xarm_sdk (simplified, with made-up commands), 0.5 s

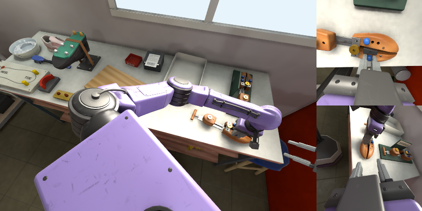R 570 -236 135, -8 83 -56, 72 44 54, 45. L 514 -68 54, 0 0 -100, 35 -93 0, 15. Base. Head 48 61. Camera 93 49 702, 32 36 -88, 75 -66 0
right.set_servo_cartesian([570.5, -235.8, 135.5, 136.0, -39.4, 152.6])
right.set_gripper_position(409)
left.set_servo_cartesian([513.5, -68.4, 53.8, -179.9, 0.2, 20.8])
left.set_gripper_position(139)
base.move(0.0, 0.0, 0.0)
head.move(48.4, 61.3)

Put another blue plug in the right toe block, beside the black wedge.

right.set_servo_cartesian([571.0, -235.9, 135.2, 136.0, -39.4, 152.5])
left.set_servo_cartesian([513.5, -68.3, 53.3, -179.9, 0.2, 20.4])
left.set_gripper_position(275)
head.move(48.3, 61.3)
